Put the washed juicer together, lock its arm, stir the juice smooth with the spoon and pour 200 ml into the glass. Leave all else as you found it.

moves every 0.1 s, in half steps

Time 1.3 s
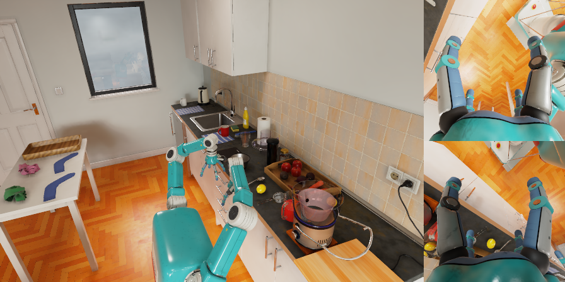C526 R520719514500600500468500595126t500427623i572500623m500572623r428500623e521684444 L491719582500600501531501405126t500573623i573500623m500427623r427500623e432699606

R498498500 L498498500
R498496500 L498496500
R498490498e508502502 L498490498e502496502
R498482498e516502503 L498482498e502488502
R498476498e516496505 L498476498e498480500
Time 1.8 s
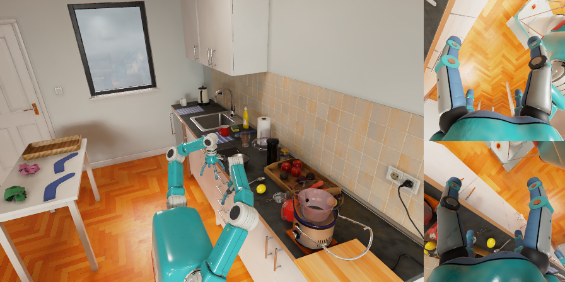C526 R520717514500600500468500595126t500427623i572500623m500572623r428500623e523684445 L490717582500600501531501405126t500573623i573500623m500427623r427500623e433698606

R496472500e512488505 L498470498e498474500
R496466500e508482506 L498466498e498468500
R498458498e506478506 L498460500e496462498
R498454498e504476506 L498454500e498460498
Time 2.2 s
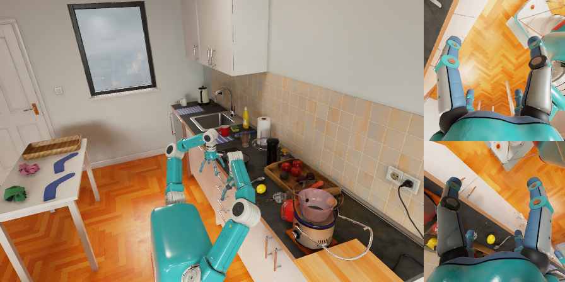C526 R519710514500600500468500595126t500427623i572500623m500572623r428500623e525680446 L490710582500600501531501405126t500573623i573500623m500427623r427500623e432691606

R498448500500500498500e500472508 L498448498e500458498
R498448500e498468508 L498448498500500498500e500456498
R498454500e500468504 L498452500e498456498
R500456500e500468504 L500454500e498456498
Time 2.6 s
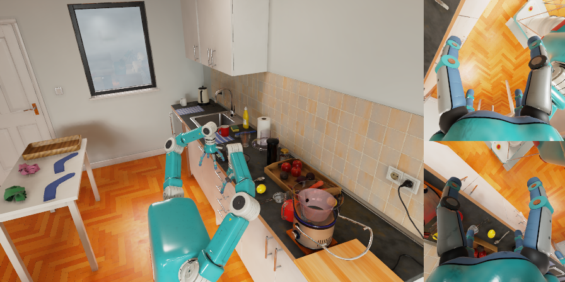C526 R519699514501600500468500595126t500427623i572500623m500572623r428500623e525673447 L490699582501600501531501405126t500573623i573500623m500427623r427500623e432681606

R500454500e498466504 L500454500e500454496
R498454498e498466502 L498454500e500456498
R498456498e498466502 L498456498e500458498
R498458500e498468502 L500460498e500462500
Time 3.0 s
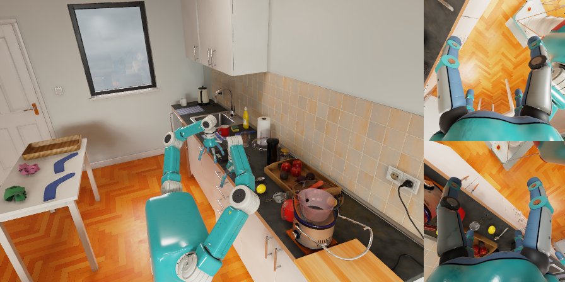C526 R519689514501600500468500595126t500427623i572500623m500572623r428500623e524666448 L490689582501600501531501405126t500573623i573500623m500427623r427500623e432671605

R498460500e500468502 L500462500e500464502
R500458500e500468502 L498458500e500460500
R500458500e500466502 L498458500e500460500
R498456498e500466502 L498456498e500458498
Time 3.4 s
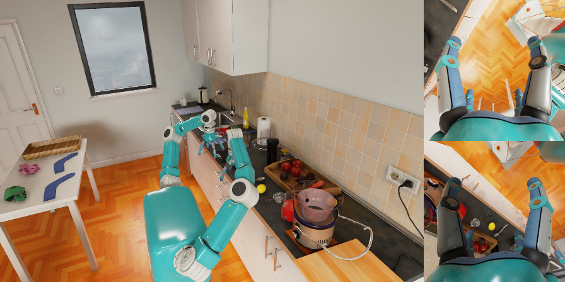C526 R519681514501600500468500595126t500427623i572500623m500572623r428500623e524658449 L490681582501600501531501405126t500573623i573500623m500427623r427500623e432663605

R498458500e500466502 L498456500e500458498
R498456500e498464504 L498456500e500458498
R500456500e498464502 L500458500e500458498
R500458500e500466502 L500458498e502460500
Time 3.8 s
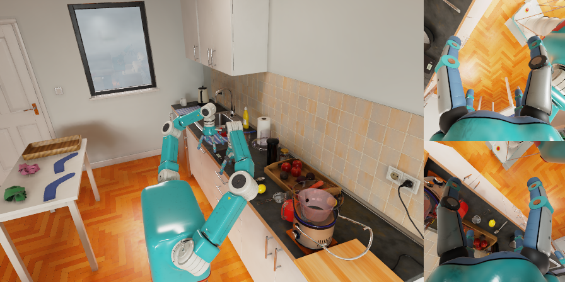C526 R519671514501600500468500595126t500427623i572500623m500572623r428500623e523650449 L490672582501600501531501405126t500573623i573500623m500427623r427500623e432653605

R498456498e500466502 L500456498e502458498
R498460498e502466502 L498460500e500462500
R498460500e500466502 L498458500e500460500
R498458500500500502500e500464502 L498458500e500460500
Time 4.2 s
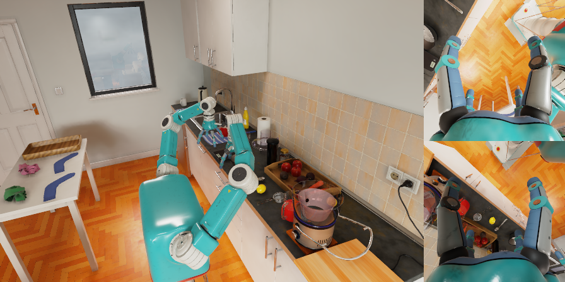C526 R519663514501600500468500595126t500427623i572500623m500572623r428500623e523643450 L490663582501600501531501405126t500573623i573500623m500427623r427500623e432645604

R500456500e498462502 L498456500500500502500e500458498
R500458500e500464502 L498458500e500460500
R498456500e500462502 L500456498e502460500
R498456498e498460500 L500456498e500460500
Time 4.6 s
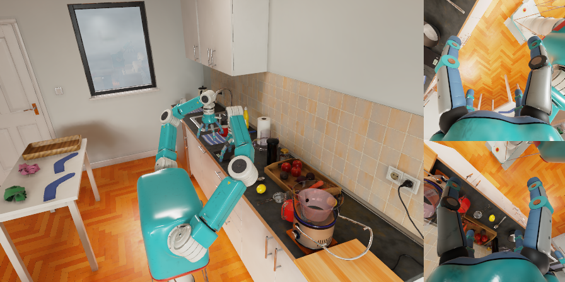C526 R520653514500600500468500595126t500427623i572500623m500572623r428500623e523634450 L490654582500600501531501405126t500573623i573500623m500427623r427500623e432635604

R498458498e500462500 L498458500e500462500
R500460498e500462500 L498460500e500464502
R498458500e498460500 L498460500e500462502
R498456500e498458500 L498456498e500460500
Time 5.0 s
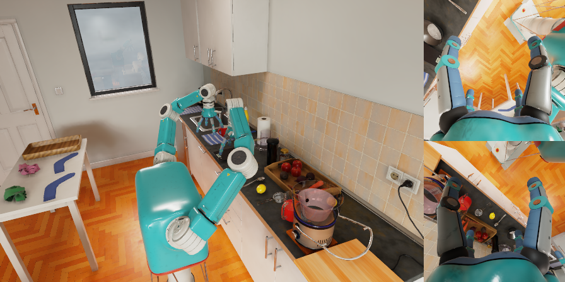C526 R520645514500600500468500595126t500427623i572500623m500572623r428500623e523625450 L491645582500600501531501405126t500573623i573500623m500427623r427500623e432626604

R498454500e498458500 L498454498e500458500
R498456498e500458500 L498456498e500460500
R498456498e500460500 L500456500e500460500
R500456500e500460500 L500456500e500460500
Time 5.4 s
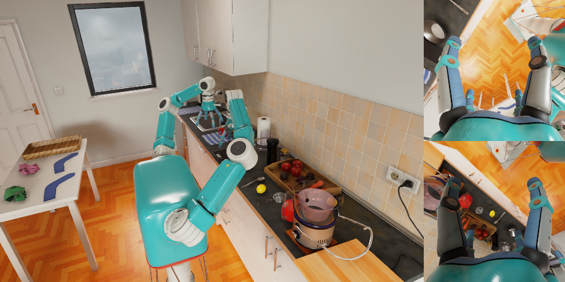C526 R520635514500600500468500595126t500427623i572500623m500572623r428500623e523616450 L491636582500600501531501405126t500573623i573500623m500427623r427500623e432617604

R500458500e500460500 L498456500e500460502
R498458500e500460500 L498458500e500462502
R498460500e502460498 L498462500e500464502
R498466500e506464498 L498468498e498466504
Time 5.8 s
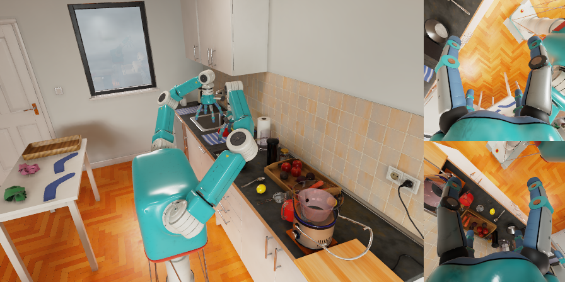C526 R520627514500600500468500595126t500427623i572500623m500572623r428500623e523607450 L491627582500600501531501405126t500573623i573500623m500427623r427500623e432608604

R498474498e506472498 L498472498e496470502
R498480498e504480498 L500478500e498480500
R500486498e500488500 L498486500e500490500
hold
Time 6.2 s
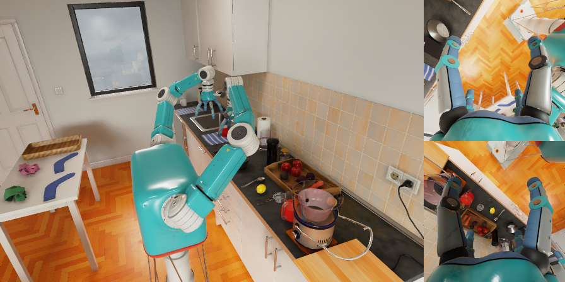C526 R520623514500600500468500595126t500427623i572500623m500572623r428500623e524602450 L491623582500600501531501405126t500573623i573500623m500427623r427500623e432603605

R498496500
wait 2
Lt500502499i502500499m500498499r498500499
Lt500511495i511500495m500489495r489500495
Lt500522486i523500486m500477486r477500486
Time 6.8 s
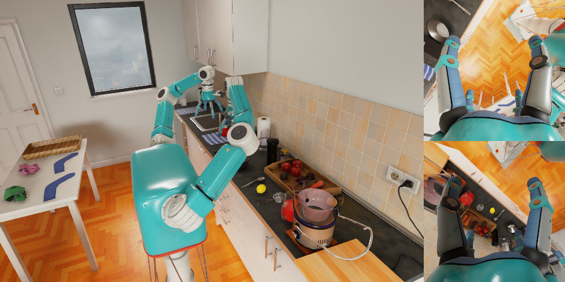C526 R520623514500600500468500595126t500427623i572500623m500572623r428500623e523602450 L491623582500600501531501405126t500576622i576500622m500424622r424500622e432604605

Lt500526480i527500479m500473479r472500479
Lt500521482i522500481m500478481r478500481
hold
hold
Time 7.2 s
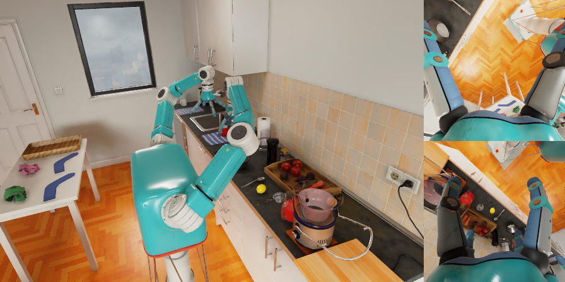C526 R520623514500600500468500595126t500427623i572500623m500572623r428500623e523602450 L491623582500600501531501405126t500603601i602500602m500398602r397500602e432603605

Lt500502497
hold
R502502498502498500500 L500506504t500496504i496500504m500504504r504500504
R508514496504492500500e517500479 L501522512500496500500t500497503
R517530491510484499500e530498460 L503544524498492500500i498500502m500502502
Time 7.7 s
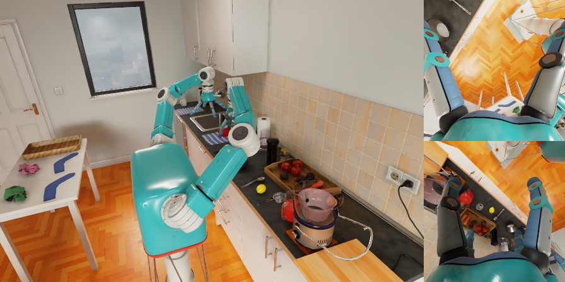C526 R521624514500600501466499594126t500427623i572500623m500572623r428500623e525603448 L491625584500600501532501405126t500600604i599500606m500401606r401500605e431605605

R527544486514476497500e541508443 L508568536498490500500t500501499i502500498m500498498r498500498
R531554484516472499500e549524443 L509582544500488500500
R533556484518472499500 L509584548500488500500t500501499i502500498m500498498r497500497
R533556484518472499500 L509584548500488500500t500497502i499500500m500501500r501500500
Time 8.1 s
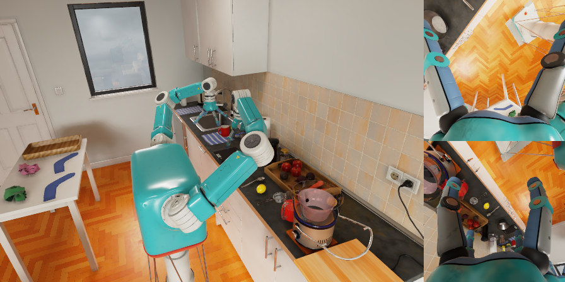C526 R527636511499599513448488585126t500427623i572500623m500572623r428500623e535607436 L493642593500600500540500408126t500601604i600500605m500400605r400500605e427612609

R531556484518472499500 L509584546500488500500t500496502
R531556484518472499500 L509584546500488498500i499500500m500501500r501500500
R533556484518470497500 L509584546500488498500t500495504i494500506m500506506r506500506
R533556484516470497500 L507584546500486500500t500499500i501500499m500499499r499500499
